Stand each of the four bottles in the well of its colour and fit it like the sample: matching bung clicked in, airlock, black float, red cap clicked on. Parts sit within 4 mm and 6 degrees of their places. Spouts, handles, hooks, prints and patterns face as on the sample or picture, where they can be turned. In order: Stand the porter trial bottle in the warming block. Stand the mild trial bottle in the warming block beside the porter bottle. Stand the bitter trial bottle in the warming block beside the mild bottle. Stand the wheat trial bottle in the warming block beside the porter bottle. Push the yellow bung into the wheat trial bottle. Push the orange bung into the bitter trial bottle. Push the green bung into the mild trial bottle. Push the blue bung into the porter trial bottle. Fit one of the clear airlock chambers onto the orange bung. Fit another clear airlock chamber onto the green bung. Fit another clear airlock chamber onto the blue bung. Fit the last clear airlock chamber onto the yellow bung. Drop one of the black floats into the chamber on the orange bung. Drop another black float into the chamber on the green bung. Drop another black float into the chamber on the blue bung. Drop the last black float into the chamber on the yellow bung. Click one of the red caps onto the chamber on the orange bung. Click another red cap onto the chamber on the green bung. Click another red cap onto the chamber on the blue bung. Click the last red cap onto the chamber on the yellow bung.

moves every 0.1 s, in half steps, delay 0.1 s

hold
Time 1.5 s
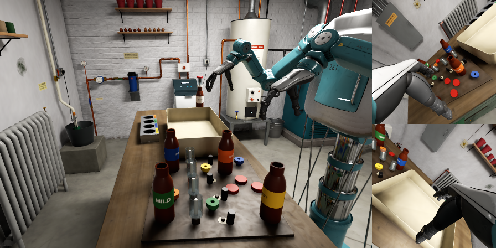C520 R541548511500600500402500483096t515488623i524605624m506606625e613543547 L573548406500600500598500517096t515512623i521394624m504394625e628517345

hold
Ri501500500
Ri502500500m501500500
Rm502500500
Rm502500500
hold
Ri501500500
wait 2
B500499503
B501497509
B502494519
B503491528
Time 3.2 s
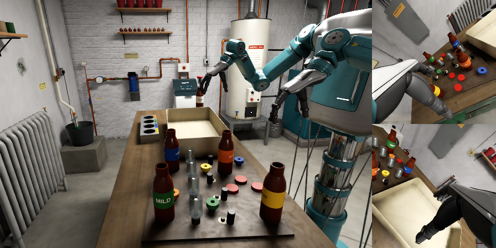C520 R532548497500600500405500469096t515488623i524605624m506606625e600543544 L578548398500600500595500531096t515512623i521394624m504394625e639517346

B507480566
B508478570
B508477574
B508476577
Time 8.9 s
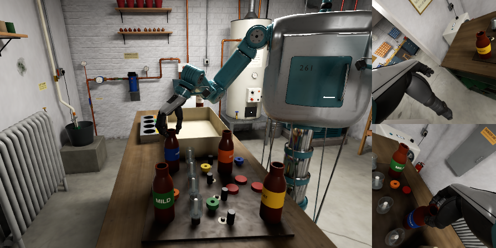C520 R485572427500600500414500449029t515525624i523568625m506569626e532550503 L628548370500600500536500593096t515512623i521394624m504394625e708517386

Rt501511498i500497499m500494498
R500498500t500507499m500496499
R496486503t500507499i500496499m500496499
R486474506t500508498i499495499m500495499
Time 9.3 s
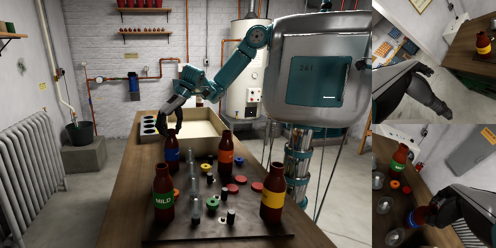C520 R486572427500600500414500449027t515526624i524568625m506569625e532550503 L628548370500600500536500593096t515512623i521394624m504394625e708517386

R458468514499498502500t501510498m500494498
R429470526500494500500t501512497i499494499m500493498
R409476535500492500500t501513496i499494498m500493497
R398480543498490499500t501514496i499493498
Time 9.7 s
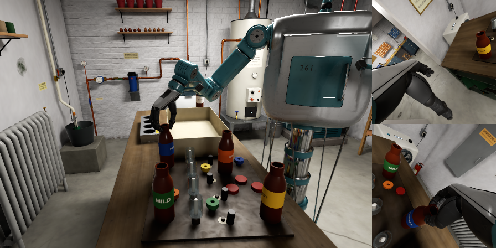C520 R477567430500600501415500447027t515526624i524567625m507568625e527546504 L628548370500600500536500593096t515512623i521394624m504394625e708517386

R403482557499488502500
R416480573499488502500
R434482589500488500500
R448480601500488500500
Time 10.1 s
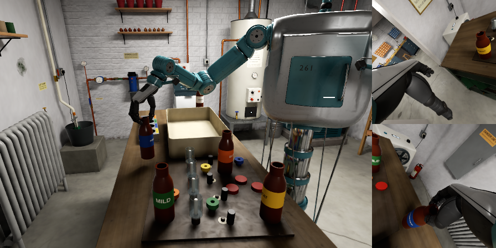C520 R457563442500600500420500441026t515526624i524567625m507568625e521539508 L628548370500600500536500593096t515512623i521394624m504394625e708517386

R465480608501486503500
R474480611501486503500
R482482613500486500500
R489480614501488498500
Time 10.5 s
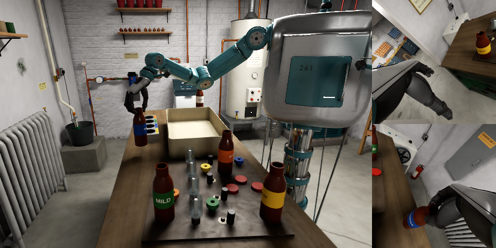C520 R448560464500600500426500433026t515526624i524567625m507568625e521535520 L628548370500600500536500593096t515512623i521394624m504394625e708517386

R493480614502488501500
R496482614502486501500
R498482614500486500500
R499482615501488498500
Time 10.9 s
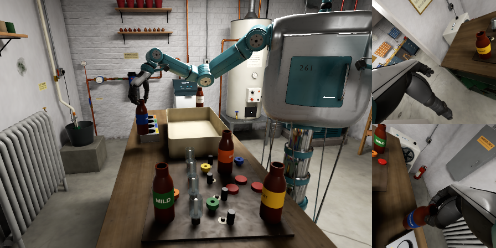C520 R446556488500600500433499426026t515526624i524567625m507568625e524533529 L628548370500600500536500593096t515512623i521394624m504394625e708517386

R499484615503490499500
R498490614502490501500
R499498608502490501500
R500510598503492499500
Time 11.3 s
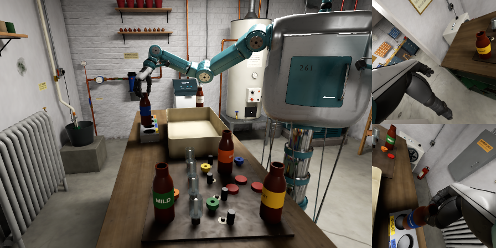C520 R446553512500600499439499421026t515526624i524567625m507568625e525529535 L628548370500600500536500593096t515512623i521394624m504394625e708517386

R499526565503494499500
R499536531
R499524506
R500510500
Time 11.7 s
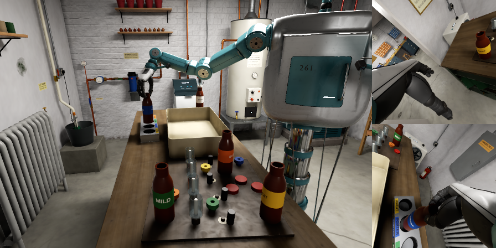C520 R445558527500600500443500418026t515526624i524567625m507568625e524526538 L628548371500600500536500593096t515512623i521394624m504394625e708517386

hold
hold
hold
R498508499
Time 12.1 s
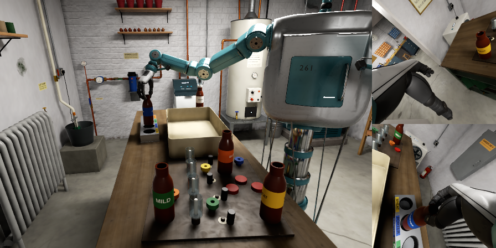C520 R445560527500600500443500418026t515526624i524567625m507568625e524526538 L628548371500600500536500593096t515512623i521394624m504394625e708517386

R498516499
R498518499
R500516500
R500522500
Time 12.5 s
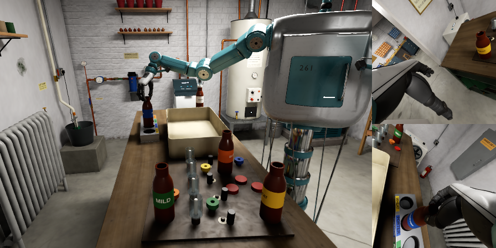C520 R445563527500600500443500418026t515526624i524567625m507568625e524527537 L628548370500600500536500593096t515512623i521394624m504394625e708517386

R501532498
R501536498
R500534500
R502526501
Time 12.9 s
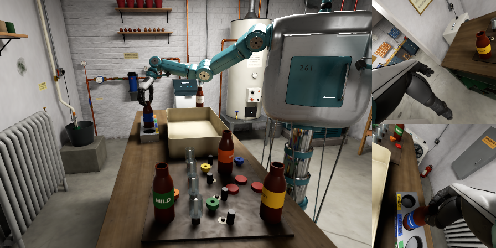C520 R445569526500600500443500418026t515526624i524567625m507568625e525528536 L628548370500600500536500593096t515512623i521394624m504394625e708517386

R502516501
R500506500
hold
hold
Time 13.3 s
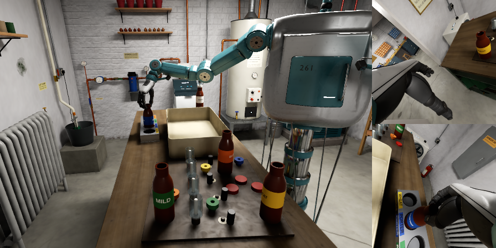C520 R445573526500600500443500418026t515526624i524567625m507568625e525529536 L628548370500600500536500593096t515512623i521394624m504394625e708517386

Rt500510498i499496499m500495499
Rt500503500i500499500m500498500
R502502501t500499500i500501500m500501500
Rt500499500i500501500m500501500
R501500503t500499500i500502500m500502500
R499494502t500498500i500502500m500502500
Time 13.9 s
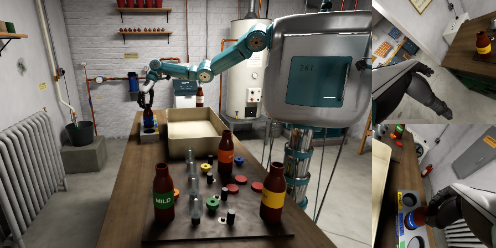C520 R445572526500600500443500418029t515524624i524568625m507569625e525529536 L628548370500600500536500593096t515512623i521394624m504394625e708517386

R500474500t500494500i500506500m500506500
R501456494t500492500i500509500m500507500
R509454462i500507500
R517464425i500503500
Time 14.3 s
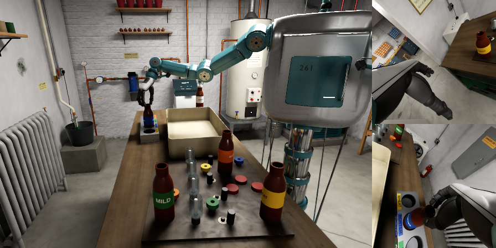C520 R445568526500600500443500418040t515520624i524575625m507575625e525528536 L628548370500600500536500593096t515512623i521394624m504394625e708517386

R524478400
R525484391
R526488389
R527490390
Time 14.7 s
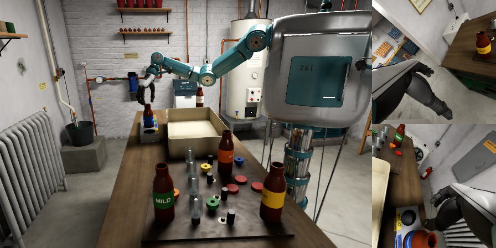C520 R450562508500600501443501418046t515516624i524578625m507577625e528535534 L628548370500600500536500593096t515512623i521394624m504394625e708517386

R527492390
R526492389
R526492389
R526490389498500499500
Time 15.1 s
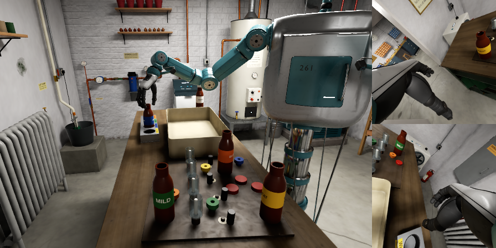C520 R455560484500600501443501418046t515516624i524578625m507577625e528539528 L628548370500600500536500593096t515512623i521394624m504394625e708517386

R526490389
R525490391
R526492392
R527492390
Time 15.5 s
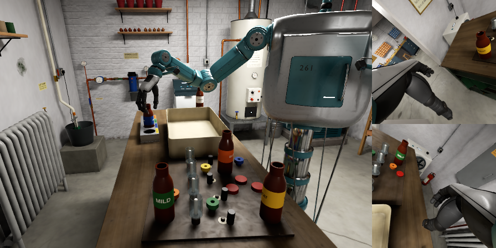C520 R461558461500600501443501418046t515516624i524578625m507577625e525539520 L628548370500600500536500593096t515512623i521394624m504394625e708517386

R526492389
R526492389
R526492389
R527490390
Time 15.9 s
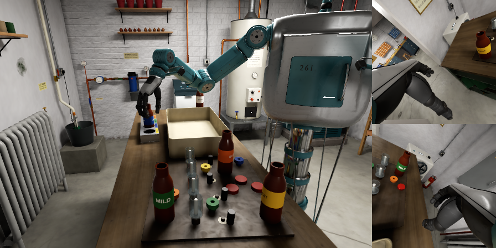C520 R467556438500600501443501418046t515516624i524578625m507577625e520538509 L628548370500600500536500593096t515512623i521394624m504394625e708517386

R527490390
R527492390
R526492389
R526492389
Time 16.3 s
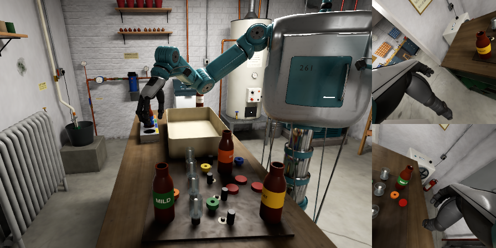C520 R473555414500600501443501418046t515516624i524578625m507577625e518535492 L628548370500600500536500593096t515512623i521394624m504394625e708517386

R527492390
R527492390497502501500
R527494390
R527500390
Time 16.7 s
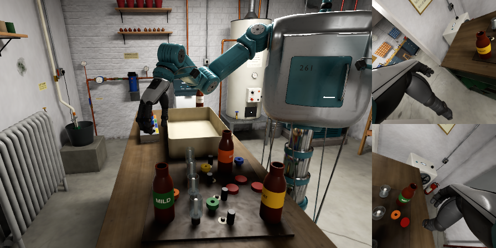C520 R478553391500600500442501418046t515516624i524578625m507577625e520531471 L628548370500600500536500593096t515512623i521394624m504394625e708517386

R525510395
R522520408
R514532440
R506538472
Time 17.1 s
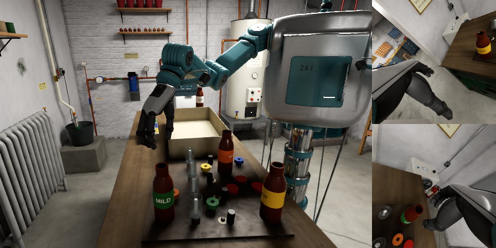C520 R484554369500600500442500419046t515516624i524578625m507577625e527523453 L628548370500600500536500593096t515512623i521394624m504394625e708517386

R501530494500500500500
R500514500
hold
hold
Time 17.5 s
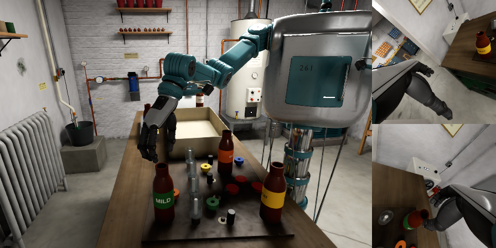C520 R485560366500600500442500419046t515516624i524578625m507577625e529522450 L628548371500600500536500593096t515512623i521394624m504394625e708517386

hold
hold
R499516502
R499534502t500504500i500497500m500497500
R500544500t500503500i500499500m500499500
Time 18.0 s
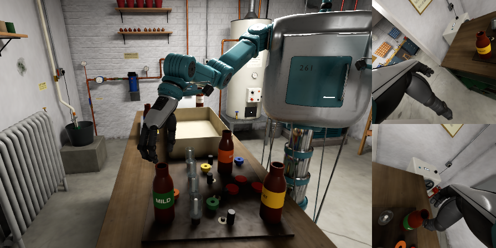C520 R485561366500600500442500419046t515516624i524578625m507577625e529523450 L628548370500600500536500593096t515512623i521394624m504394625e708517386

R500542500t500508499i500497500m500497499
R500538500t499500500i500499500m499500500
R500530500t500505500i500497500m500497500
R500518500t500499500m500499500
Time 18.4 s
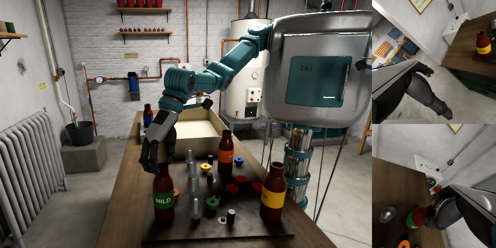C520 R485570366500600500442500419038t515522624i524575625m507575625e531525450 L628548370500600500536500593096t515512623i521394624m504394625e708517386

Rt500503500m500498500
Rt500498500
Rt500501500i500498500m500498500
Rt500503500i500495500m500496500
Rm500496500
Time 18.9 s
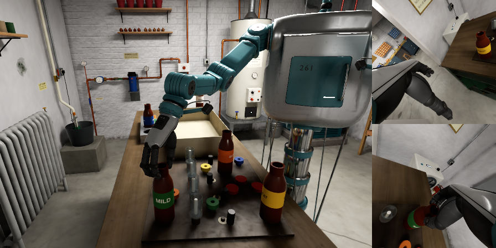C520 R485572366500600500442500419035t515522624i524572625m506572625e531525450 L628548370500600500536500593096t515512623i521394624m504394625e708517386

Rt500503500i500495500m500496500
Rt500503500i500498500m500495500
Rt500502500m500499500
Rt501508498i499497499m500498499
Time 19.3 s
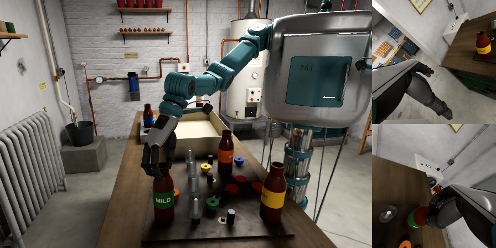C520 R485572366500600500442500419029t515525624i524568625m506568625e531525450 L628548370500600500536500593096t515512623i521394624m504394625e708517386

Rt501513497i499494499m500496498
R499498502t501510498i499496499
R499486502t500510498i499494499m500494499
R497470505
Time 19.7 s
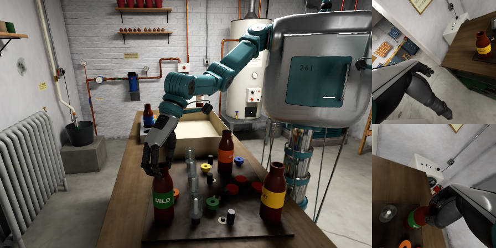C520 R485572366500600500442501419027t516527624i524568625m506569625e531525450 L628548370500600500536500593096t515512623i521394624m504394625e708517386

R487452525499504502500t500511497i499493498m500494498
R475444550500510500500t501513497i499493498m500493497
R466450577500514500500t501515496i499492498
R458460591500516500500
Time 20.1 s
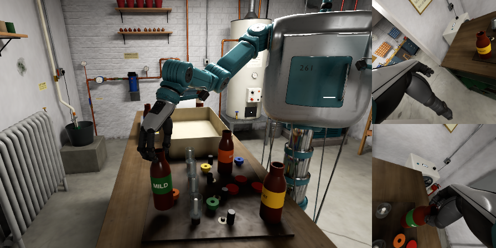C520 R481563373500600500438500421026t515526624i524567625m506568625e528527455 L628548370500600500536500593096t515512623i521394624m504394625e708517386

R454470598500518500500
R453472600500520500500
R453472600501520498500
R453472600501520498500
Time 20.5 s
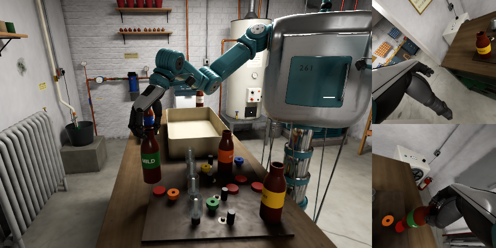C520 R471557394500600500428500430026t515526624i524567625m506568625e521532470 L628548370500600500536500593096t515512623i521394624m504394625e708517386

R453472600500522500500
R455474601500522500500
R457472602500522500500
R457472602501522498500
